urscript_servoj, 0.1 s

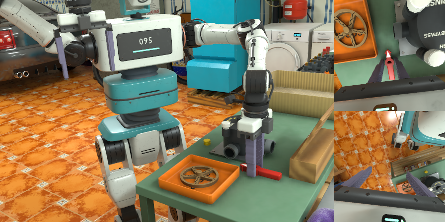R joints -9 132 45 121 -39 91 -128, 290 -234 308, 0 0 -100, 0 100 0, 128. L joints 95 14 -115 56 108 -73 68, 594 137 15, 0 0 -100, -49 87 0, 38. Torso joints 360. Camera 1325 -416 528, -87 35 -34, 40 91 -7
servoj([-0.1491, 2.2958, 0.7863, 2.1172, -0.6789, 1.5866, -2.2299]) # right
rq_move(0) # right
servoj([1.6635, 0.2516, -2.0134, 0.9826, 1.8894, -1.2762, 1.1794]) # left
rq_move(179) # left
set_torso([0.360])

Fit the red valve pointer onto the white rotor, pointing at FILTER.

rq_move(254) # left
